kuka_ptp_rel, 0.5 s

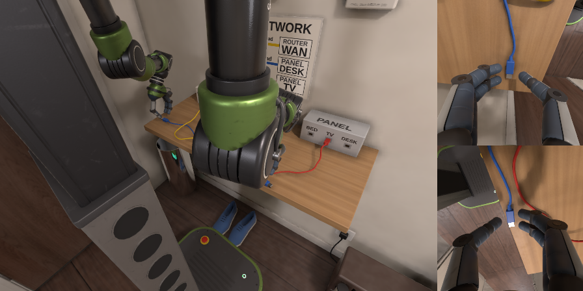R joints -17 -13 89 17 -111 25, 279 -129 867, 2 1 -100, 99 -13 2, 27, tips 0 -23 145, 12 21 147, -12 21 147. L joints 40 3 73 -22 -109 -33, 302 455 867, 0 0 -100, -99 -13 0, 28, tips 0 23 146, 12 -22 146, -12 -22 146. Torso joints 843. Base. Camera -143 -390 1419, 51 56 -65, 68 -73 -9

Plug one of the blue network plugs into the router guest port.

R: PTP_REL {A1 -0.74, A2 2.74, A3 -6.91, A4 -0.49, A5 2.41, A6 -0.96}
R: GRIP(26.8)
L: PTP_REL {A1 -0.08, A2 1.64, A3 -6.18, A4 0.56, A5 4.19, A6 1.80}
L: GRIP(27.2)
